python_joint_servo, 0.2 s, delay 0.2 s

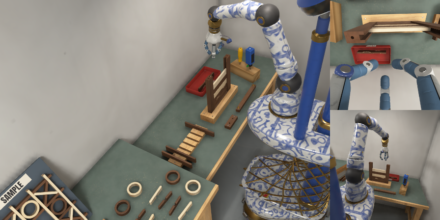R joints -2 16 -18 97 7 63 -76, 511 -102 342, 9 -1 -100, 52 85 4, 30, tips 0 -23 146, 20 11 147, -20 12 147. Torso joints 536. Base. Camera -239 1208 1395, 49 -53 -69, -82 -55 -15
arm.servo_j([-0.030, 0.282, -0.314, 1.688, 0.114, 1.092, -1.335])
arm.gripper.move(0.030)
arm.move_thumb(0.000, -0.023, 0.146)
arm.move_index(0.020, 0.011, 0.147)
arm.move_middle(-0.020, 0.012, 0.147)
torso.move(0.536)
base.move(0.000, 0.000, 0.000)

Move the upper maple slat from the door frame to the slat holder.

arm.servo_j([-0.107, 0.151, -0.286, 1.935, 0.061, 0.988, -1.245])
